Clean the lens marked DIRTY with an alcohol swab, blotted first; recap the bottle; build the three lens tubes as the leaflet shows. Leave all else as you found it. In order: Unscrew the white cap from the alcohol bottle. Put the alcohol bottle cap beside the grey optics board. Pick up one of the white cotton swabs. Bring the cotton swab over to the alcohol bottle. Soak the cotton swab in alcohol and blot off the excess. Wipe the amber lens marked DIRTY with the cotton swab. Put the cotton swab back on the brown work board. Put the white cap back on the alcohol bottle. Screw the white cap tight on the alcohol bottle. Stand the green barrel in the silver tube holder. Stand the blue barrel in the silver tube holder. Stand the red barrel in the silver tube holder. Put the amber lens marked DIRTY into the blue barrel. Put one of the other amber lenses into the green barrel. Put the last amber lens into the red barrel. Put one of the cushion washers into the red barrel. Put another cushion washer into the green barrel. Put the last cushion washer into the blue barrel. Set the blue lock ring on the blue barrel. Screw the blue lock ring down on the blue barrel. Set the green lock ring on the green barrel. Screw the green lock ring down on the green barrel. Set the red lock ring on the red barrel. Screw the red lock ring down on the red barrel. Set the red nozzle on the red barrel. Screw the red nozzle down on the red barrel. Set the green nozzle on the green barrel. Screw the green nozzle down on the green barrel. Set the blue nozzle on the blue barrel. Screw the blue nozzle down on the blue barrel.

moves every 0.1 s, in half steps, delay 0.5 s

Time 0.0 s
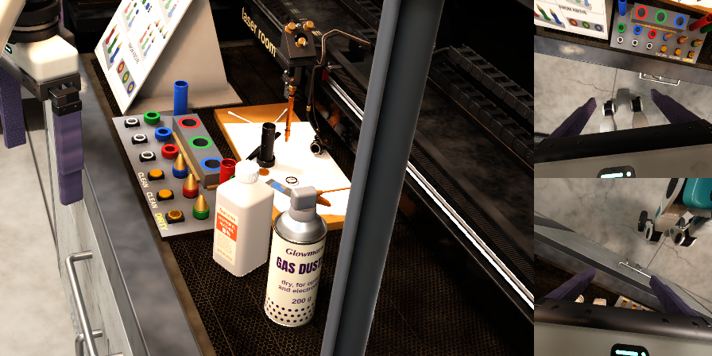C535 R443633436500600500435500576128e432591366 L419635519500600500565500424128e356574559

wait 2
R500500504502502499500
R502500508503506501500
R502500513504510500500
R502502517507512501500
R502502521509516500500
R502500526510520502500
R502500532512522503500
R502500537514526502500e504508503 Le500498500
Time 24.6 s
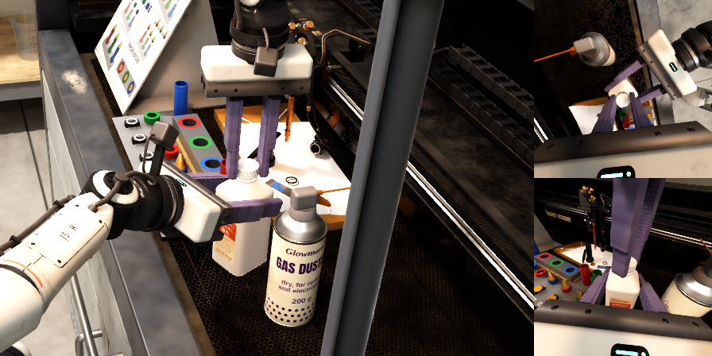C535 R508658465566537565570500429060e440618352 L503646460499600501405500468030e449576512

L500494500
L500490500
L500482500
L496478502500504500500
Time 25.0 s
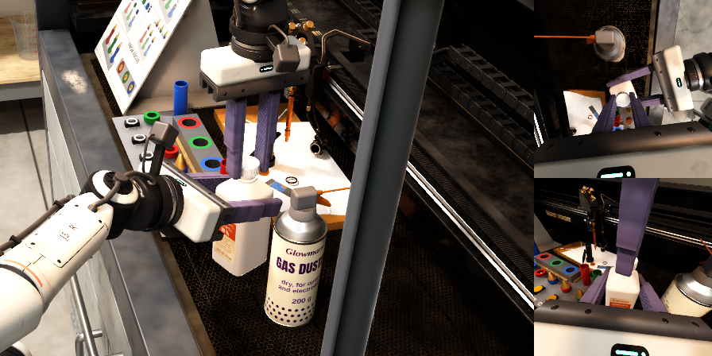C535 R508658465566537565570500429060e440618352 L503645460500600501413500450030e449575512

L482478513500526500500
L462484532500550500500
L438502550499564503500
L420522564499570503500
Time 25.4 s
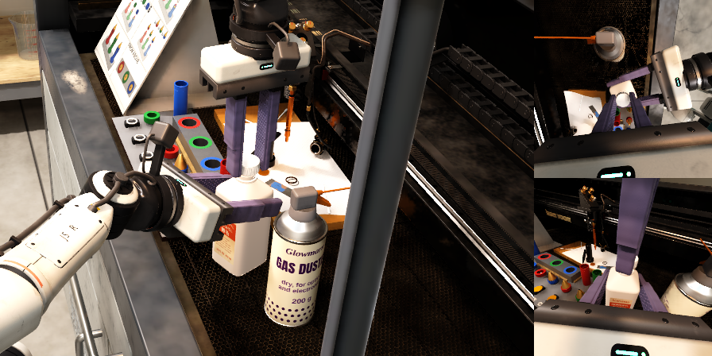C535 R508658465566537565570500429060e440618352 L503644460500600501413500450030e448574512

L414536569501568502500
L414540569501566502500
L415546568501564502500
L417550567501562502500
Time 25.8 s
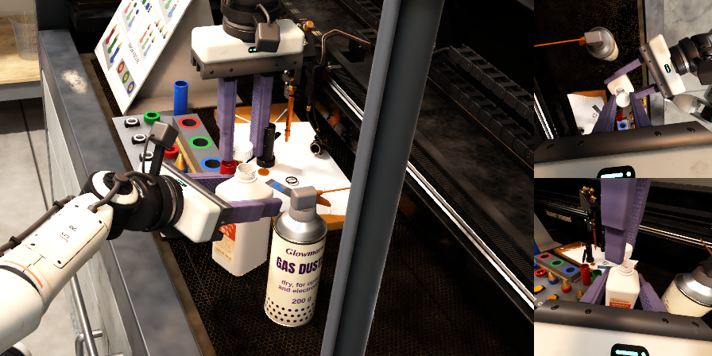C535 R508658465566537565570500429060e440618352 L499640463501600500405501468030e447571518

L418556565502560504500e460526577
L420560564502558504500e458530569
L423564560501556502500e457538568
L429570555501554502500e459542562
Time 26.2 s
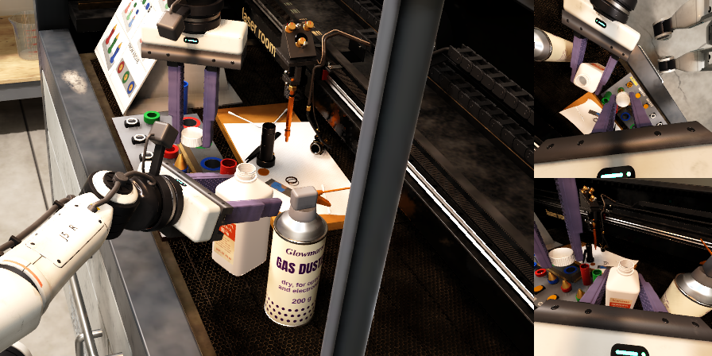C535 R508658465566537565570500429060e440618352 L481646478501600500402501519030e440571541

L446572544501546502500
L463568529501534502500
L481554516501518502500
L494538505
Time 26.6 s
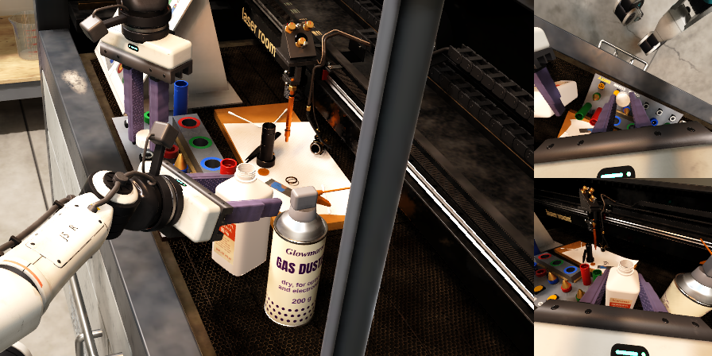C535 R508658465566537565570500429060e440618352 L464658493500600500421500561030e431577559

L500524500
L502516499
L500510500
L500504500499500498514
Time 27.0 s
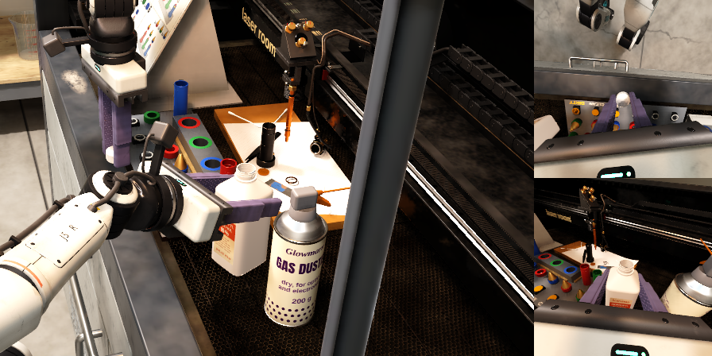C535 R508658465566537565570500429060e440618352 L452673503500600500446500584030e425586570

hold
hold
L500500500
hold
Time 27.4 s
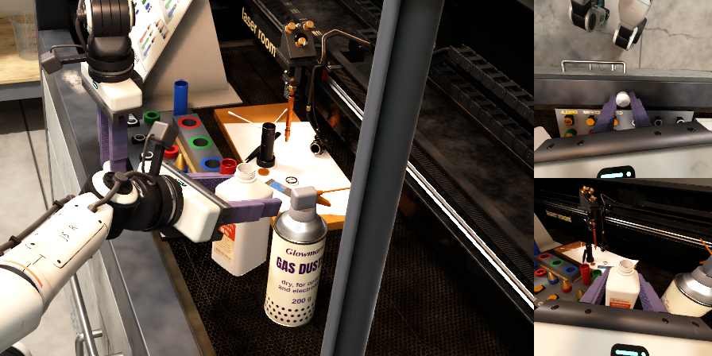C535 R508658465566537565570500429060e440618352 L451680503499600500448499586030e426589570

hold
L500494500
L500486500
L500476500
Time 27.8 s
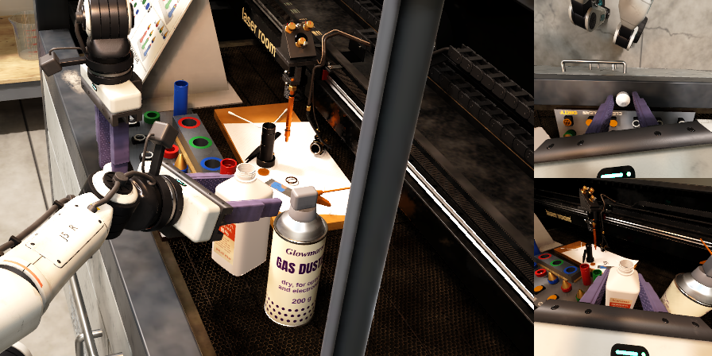C535 R508658465566537565570500429060e440618352 L451680503500600500448500586044e426589570

L504472505
L531476527
L561484552501500502497e482496513
L582488567
L592488575
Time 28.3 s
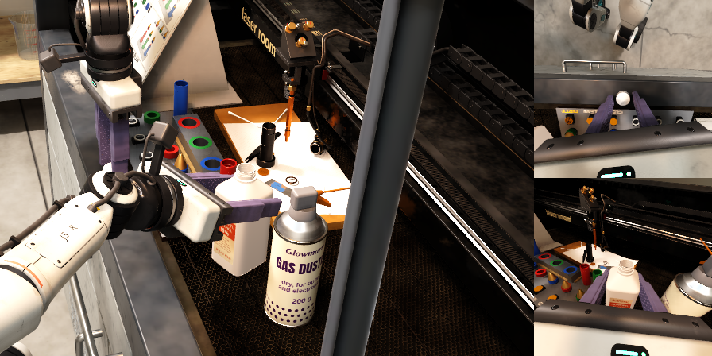C535 R508658465566537565570500429060e440618352 L451678503500600500448500586044e425589570

L594490579501498497495
L596492578501498497487
L595496576502500499500
L591498571501502497497
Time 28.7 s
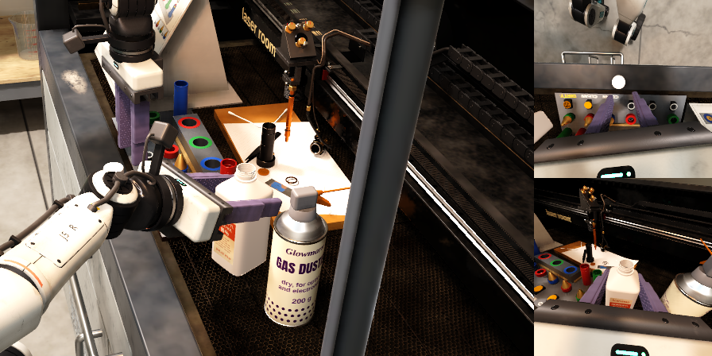C535 R508658465566537565570500429060e440618352 L460673511499600500448500586044e422588572

L573502558502508495500
L554504543501516493500e514500488
L544504532500528487500
L538504528500538482500
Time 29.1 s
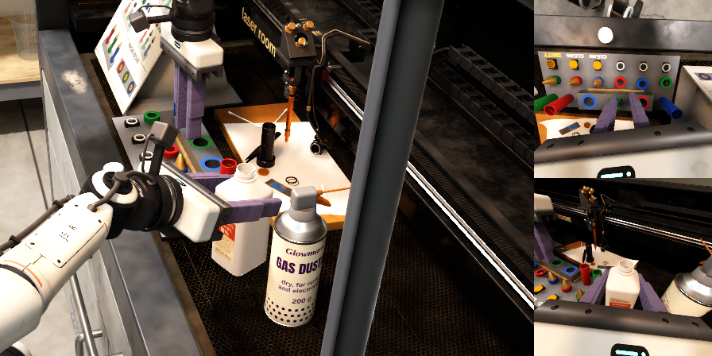C535 R508658465566537565570500429060e440618352 L481671527499600499448500585028e422589573

L532506524502542481500
L529506519502544481500
L527506518504544480500
L525506519504542480500
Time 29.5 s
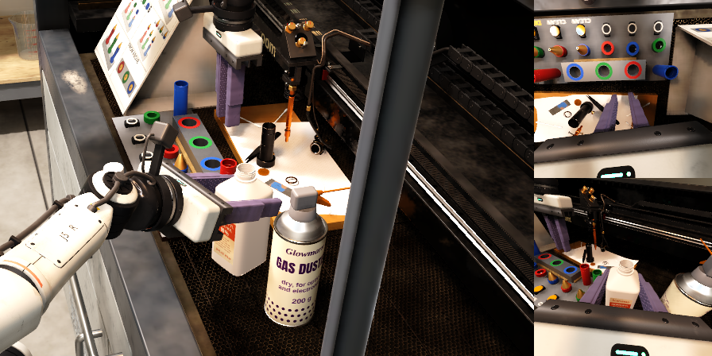C535 R508658465566537565570500429060e440618352 L496672539502600499456502590025e427591570

L522506518505538482500
L518506518506534486500
L513506514505526488500
L509504509503516492500
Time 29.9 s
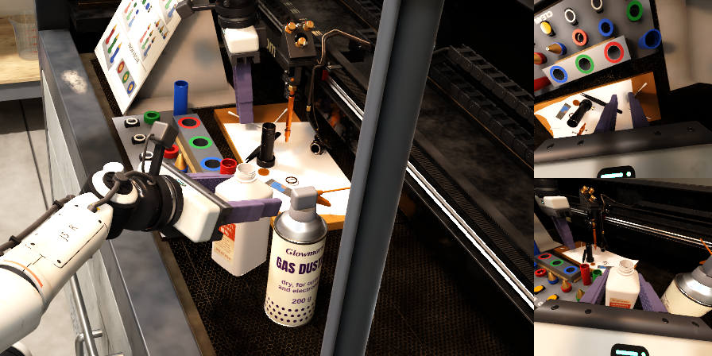C535 R508658465566537565570500429060e440618352 L503673544515599497487505599025e424593572

L504504505
L501502502501502497500
hold
L500500500500500500500
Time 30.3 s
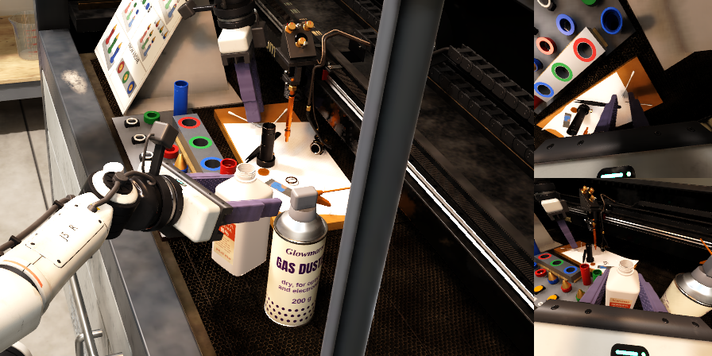C535 R508658465566537565570500429060e440618352 L507674547526596495516501599025e421596576

hold
hold
L497514499
L497524499
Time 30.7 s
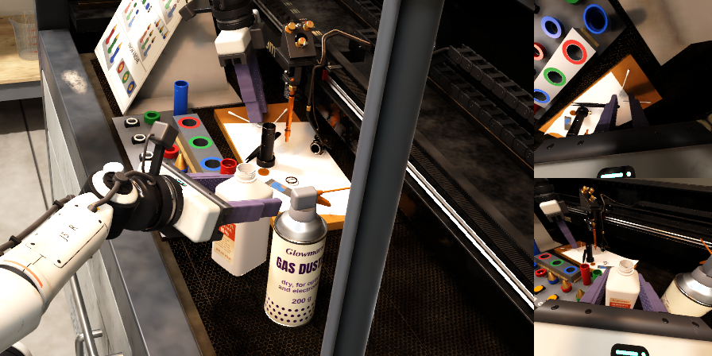C535 R508658465566537565570500429060e440618352 L508675548529596494521500598025e419597577

L497522499
L500512500
L500508500
hold
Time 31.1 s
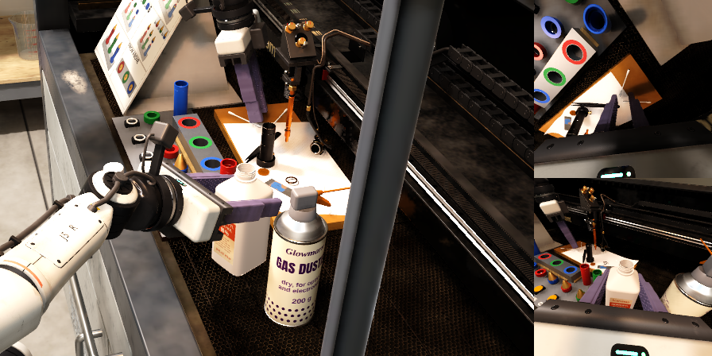C535 R508658465566537565570500429060e440618352 L508675548529596494521500598025e419597577

hold
hold
hold
hold
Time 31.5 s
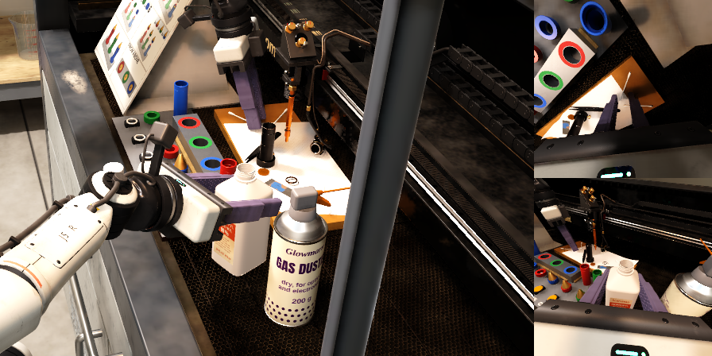C535 R508658465566537565570500429060e440618352 L508678548529596494521500598025e419598577

hold
hold
hold
hold
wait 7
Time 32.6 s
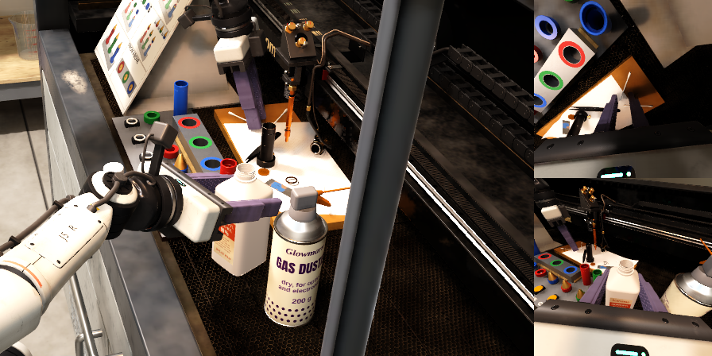C535 R508658465566537565570500429060e440618352 L508678548529596494521500598025e420598577

hold
hold
L498504501
L498498501
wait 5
L500500500500500500475
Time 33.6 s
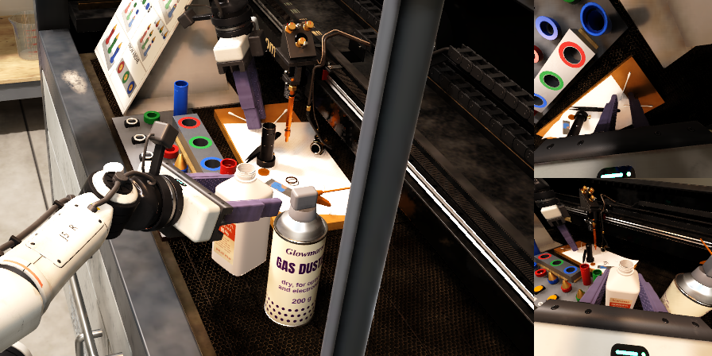C535 R508658465566537565570500429060e440618352 L508678548528596494521500598025e419598577

hold
hold
hold
hold
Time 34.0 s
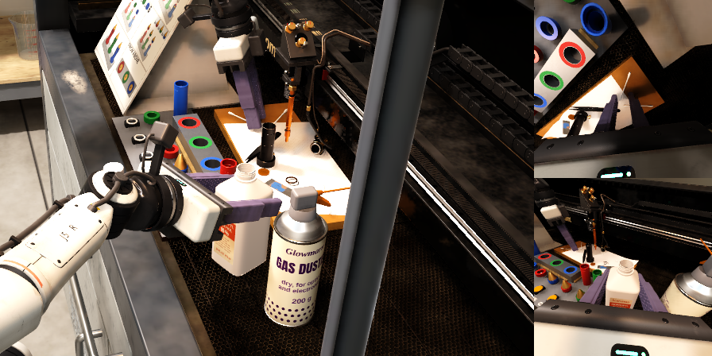C535 R508658465566537565570500429060e440618352 L508678548528596494521500598025e419598577

hold
hold
hold
hold
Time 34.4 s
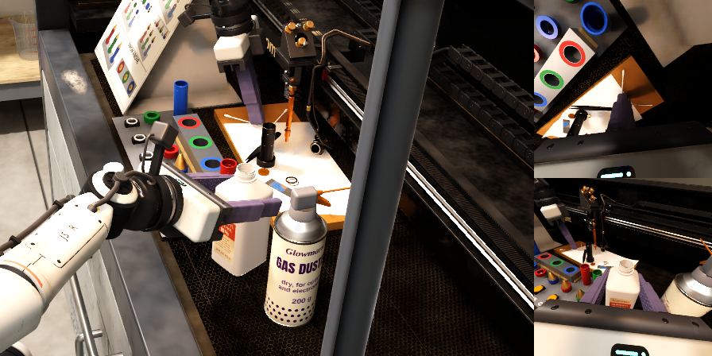C535 R508658465566537565570500429060e440618352 L508678548529596494521500598000e419598577

hold
L500498500
L500494500500500500512
L502492499
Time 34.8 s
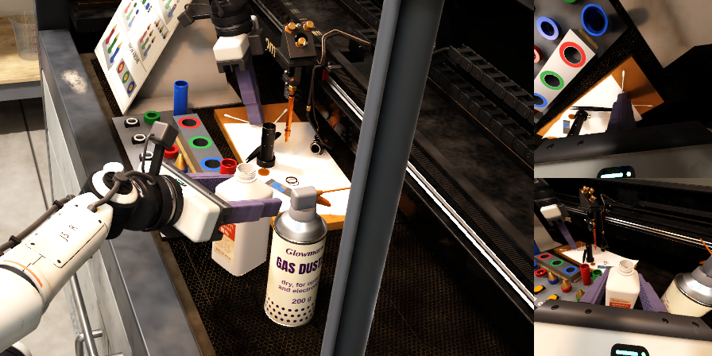C535 R508658465566537565570500429060e440618352 L508678548528596494521500598000e419598577

L502492499500500500518
hold
hold
hold
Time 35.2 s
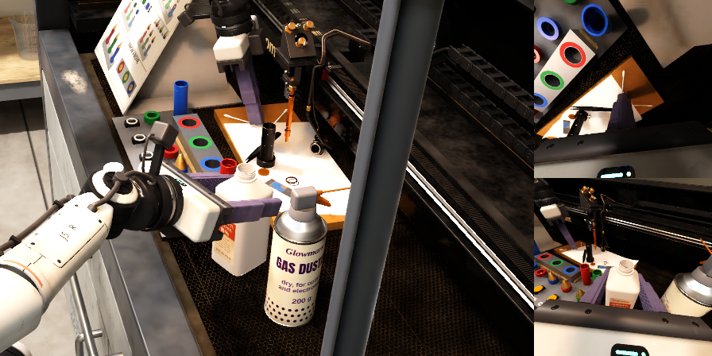C535 R508658465566537565570500429060e440618352 L508677548528596494521500598000e419598577

hold
hold
hold
hold
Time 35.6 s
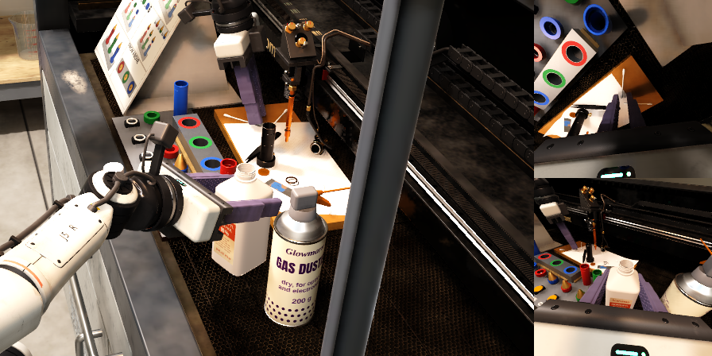C535 R508658465566537565570500429060e440618352 L508676548528596494521500598018e419597577

hold
hold
hold
hold
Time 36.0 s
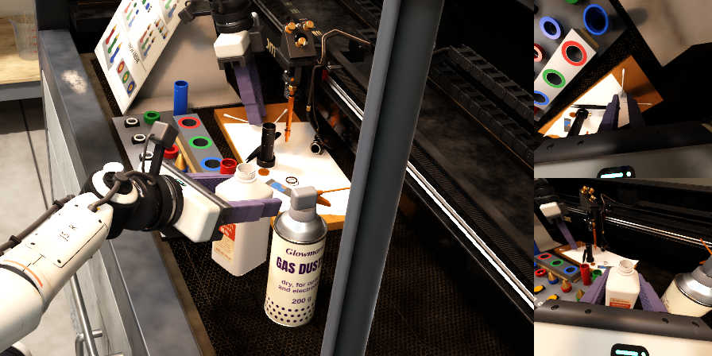C535 R508658465566537565570500429060e440618352 L508676548528596494521500598018e419597577

hold
L496504500500506500496
L494508501500510500500
L496508502
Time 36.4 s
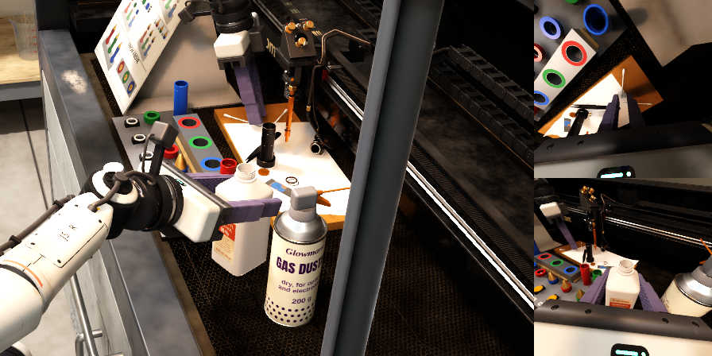C535 R508658465566537565570500429060e440618352 L508676548528596494521500598018e419597577

L498506501
L498506501
hold
hold
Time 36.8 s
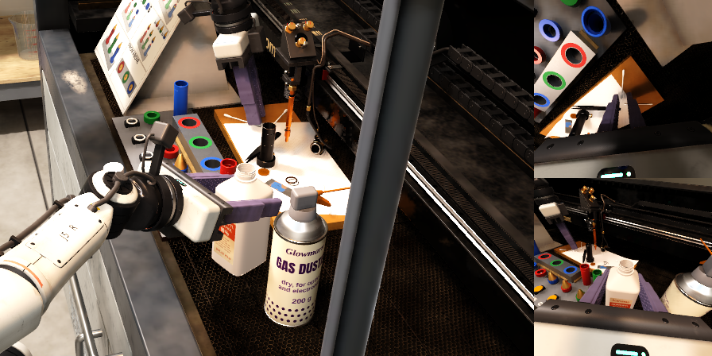C535 R508658465566537565570500429060e440618352 L508676548528596494523500597018e419597577

hold
hold
hold
hold
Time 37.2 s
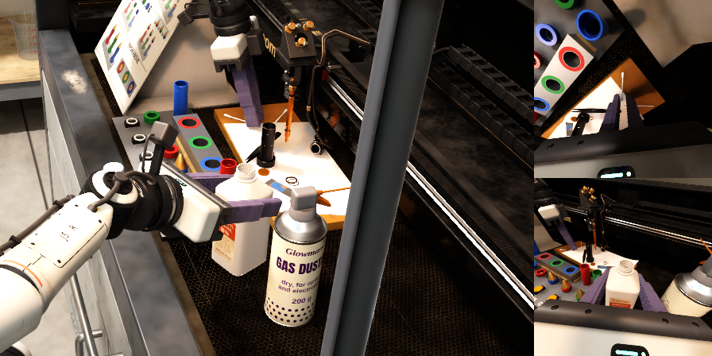C535 R508658465566537565570500429060e440618352 L507678548528596493525500597014e419598577

hold
hold
hold
hold
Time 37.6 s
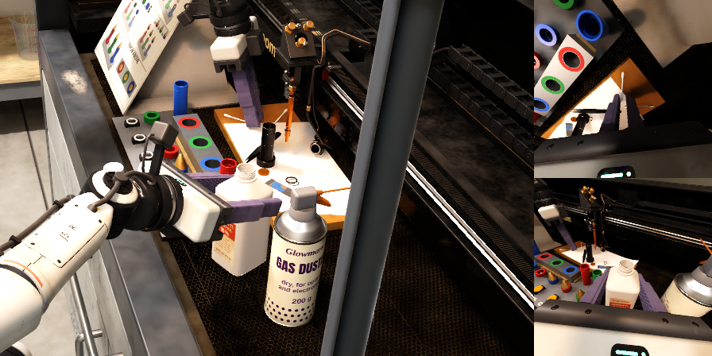C535 R508658465566537565570500429060e440618352 L507678548528596493525500597014e419598577

hold
hold
hold
hold
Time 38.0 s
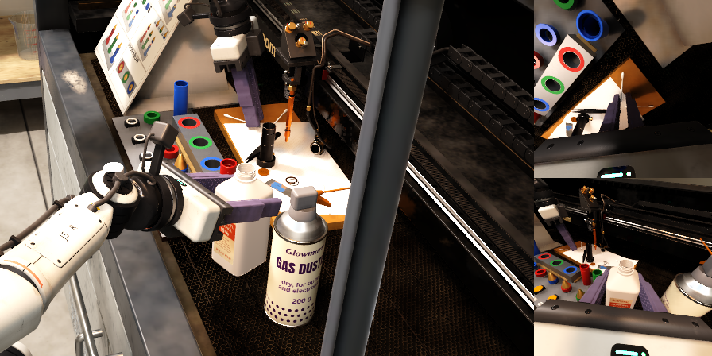C535 R508658465566537565570500429060e440618352 L507678548528596493525500597014e419598577

hold
L500500500500502500486
hold
hold
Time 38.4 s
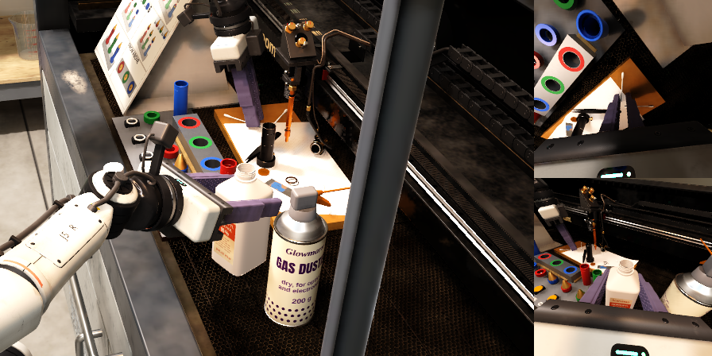C535 R508658465566537565570500429060e440618352 L507678548528596493525500597014e419598577

hold
hold
hold
hold
hold
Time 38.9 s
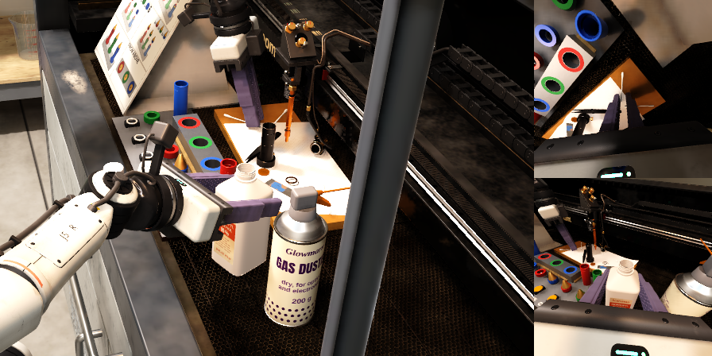C535 R508658465566537565570500429060e440618352 L507678548528596493526500597014e419598577

hold
L500496500
L500490500e497488499
L500484500
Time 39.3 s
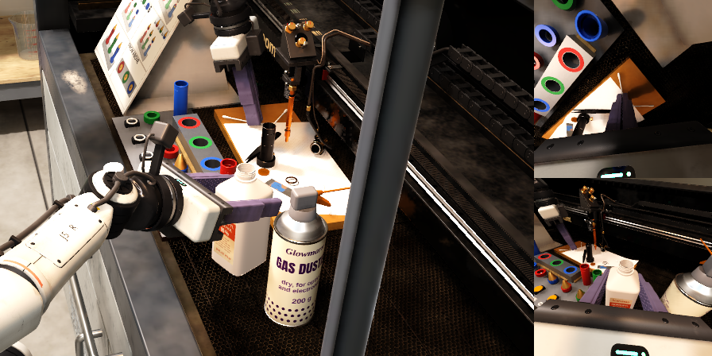C535 R508658465566537565570500429060e440618352 L507678548528596493526500597001e419598577

L501482497
L500488500
L500496500
hold
hold
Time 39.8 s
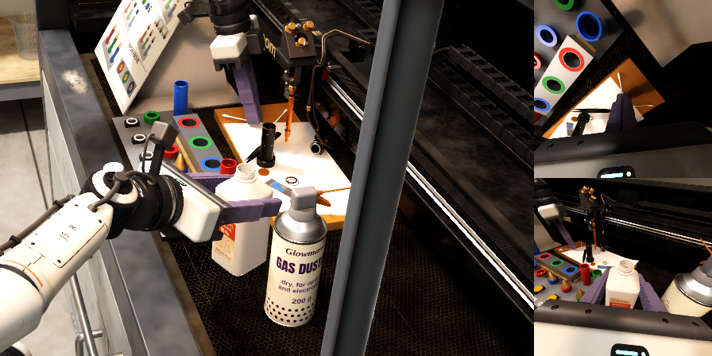C535 R508658465566537565570500429060e440618352 L507677548528596493526500597001e418597577

hold
hold
hold
L502498499500496500500
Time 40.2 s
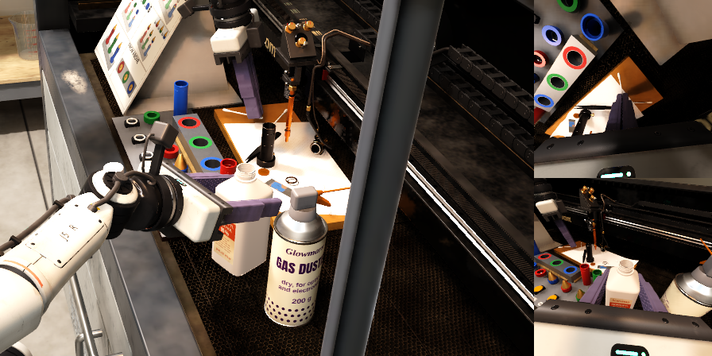C535 R508658465566537565570500429060e440618352 L507675548528596493526500597001e418596577

L504496498498490501500
L504494498499486503500
L501494497500482504500
L496494493500474504500
L490492489500464504500
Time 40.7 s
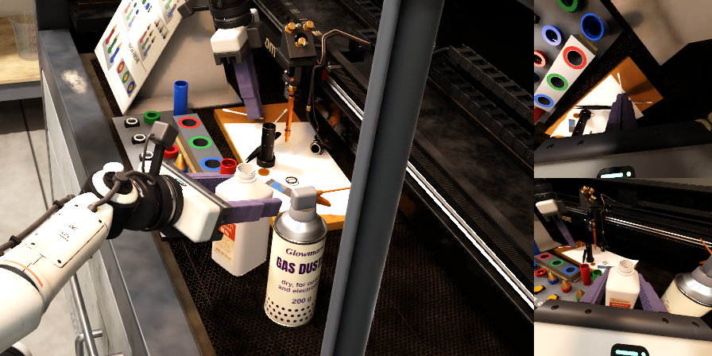C535 R508658465566537565570500429060e440618352 L507675548528596493525500597001e418596577

L483492484500454504500
L477492480500448504500
L471494476500446504500
L469494473500446504500
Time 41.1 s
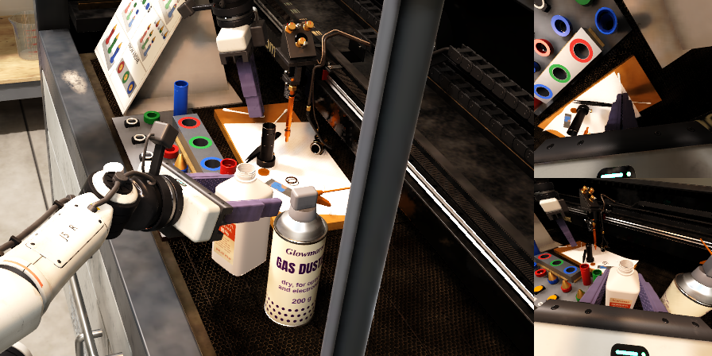C535 R508658465566537565570500429060e440618352 L507673548526596496513501599001e420595576

L466496472502446504500
L464496471503446501500e514482487
L458496469504446498500e510480488
L455496467504446498500e514482484
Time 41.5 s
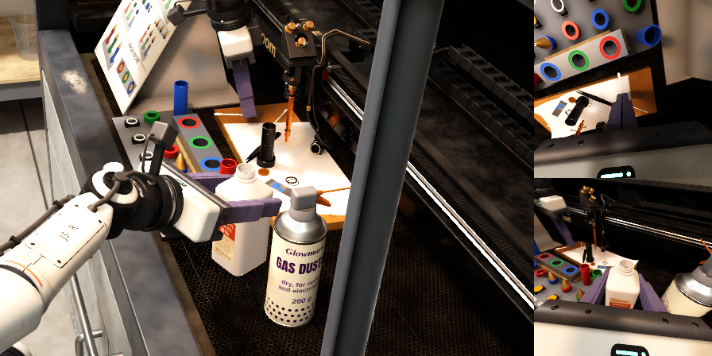C535 R508658465566537565570500429060e440618352 L503672544523597505478501597001e421593574

L451498464504446498500e514484484
L446496457505446496500
L430498447505454496500
L420500437503466496500
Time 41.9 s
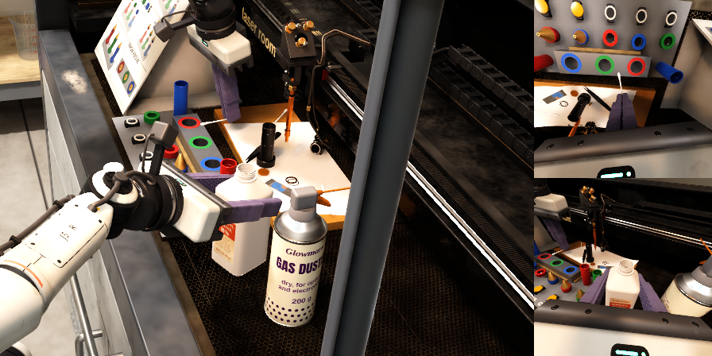C535 R508658465566537565570500429060e440618352 L495670538519597515441499581001e424590572

L414504433502480499500
L410506430e518484478
L415510435e520486477
L426512445e522492476
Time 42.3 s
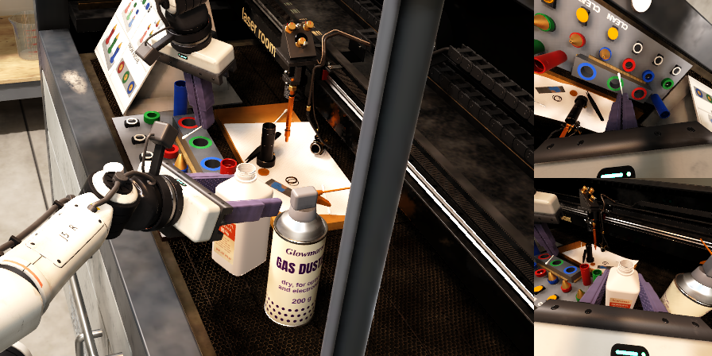C535 R508658465566537565570500429060e440618352 L483670529514596525414499551001e427586569

L445512460e520496477
L464510476e513496485
L480506486
L490504494
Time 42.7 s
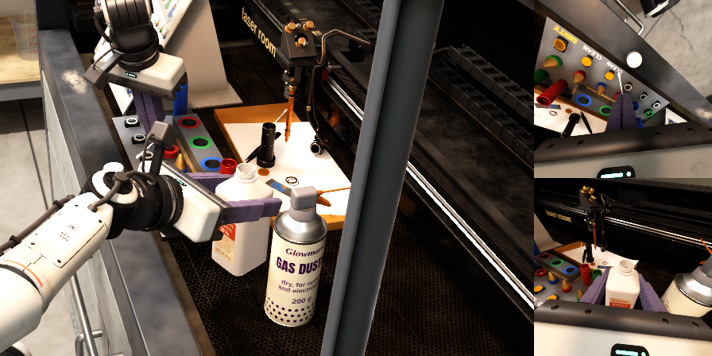C535 R508658465566537565570500429060e440618352 L464670515513595528409500540001e430583564

L496502497
L497500499498500501500
L500500500
hold
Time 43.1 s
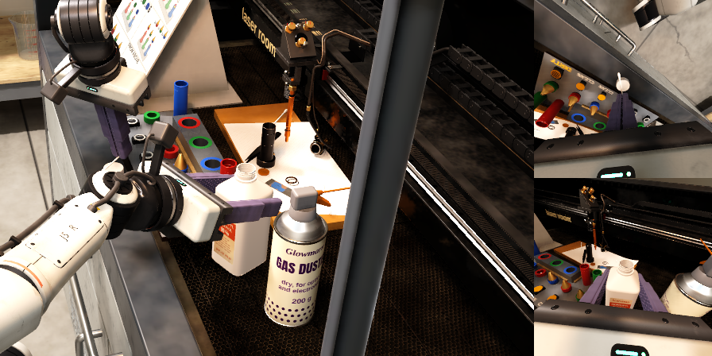C535 R508658465566537565570500429060e440618352 L453673508512595528408500540001e434582559

hold
hold
L500506500
L498514501
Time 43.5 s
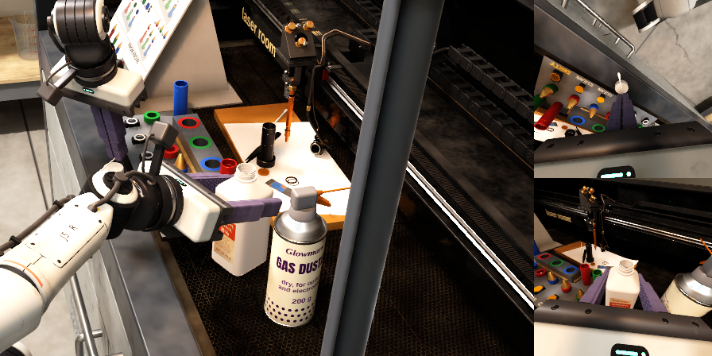C535 R508658465566537565570500429060e440618352 L452673507512596527408500540001e435582558

L498514501
L499508498
hold
hold
hold
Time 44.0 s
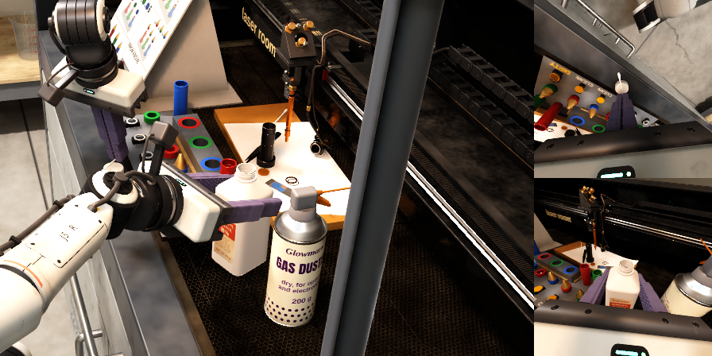C535 R508658465566537565570500429060e440618352 L453674507512596527408500540001e435582559

L501500502500500500511
hold
L500500500
hold
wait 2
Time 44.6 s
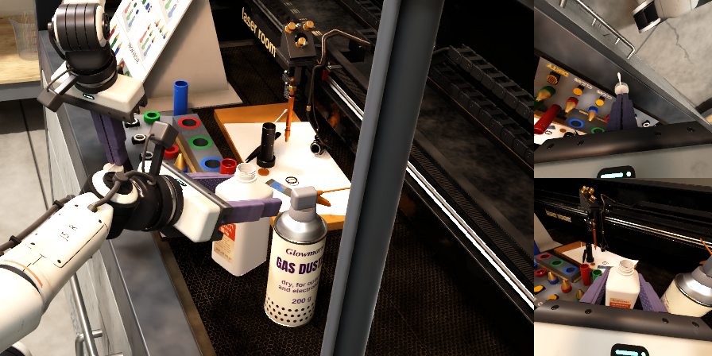C535 R508658465566537565570500429060e440618352 L452675507512596527408500540001e435583558

hold
hold
L494498487507500496500
L489494474513500494500
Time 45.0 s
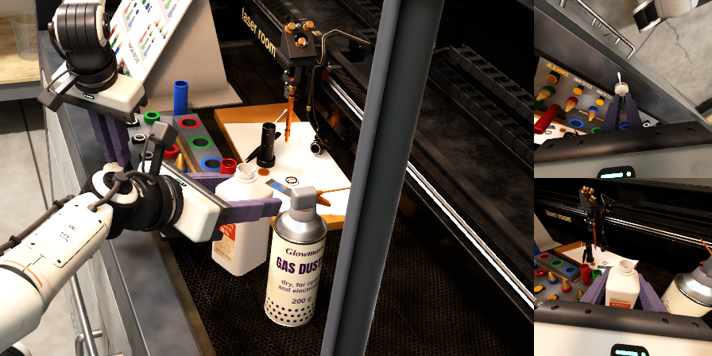C535 R508658465566537565570500429060e440618352 L452675507512596527408500540012e435583558

L484496463517502494500
L482500460515500495500
L486502467509500496500
L489502478505500497500
L494504487
